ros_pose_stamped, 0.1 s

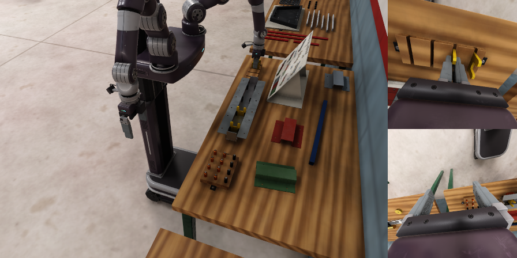R 113 -543 1168, 0 -1 -100, 0 100 -1, 94. L 374 450 922, 0 0 -100, 0 100 0, 9. Base. Camera 601 -1171 1855, -28 68 -68, 93 36 -2
right_pose: {position: {x: 0.1134, y: -0.5430, z: 1.1685}, orientation: {x: 0.000, y: 1.000, z: -0.004, w: 0.001}}
right_gripper: {position: 0.0940}
left_pose: {position: {x: 0.3739, y: 0.4500, z: 0.9218}, orientation: {x: -0.001, y: -1.000, z: 0.002, w: 0.001}}
left_gripper: {position: 0.0094}
base: {forward: 0.0000, left: 0.0000, turn_left: 0.000}

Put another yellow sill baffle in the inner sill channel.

left_pose: {position: {x: 0.3734, y: 0.4497, z: 0.9380}, orientation: {x: -0.001, y: -1.000, z: 0.002, w: 0.001}}
left_gripper: {position: 0.0004}
base: {forward: 0.0000, left: 0.0001, turn_left: 0.000}
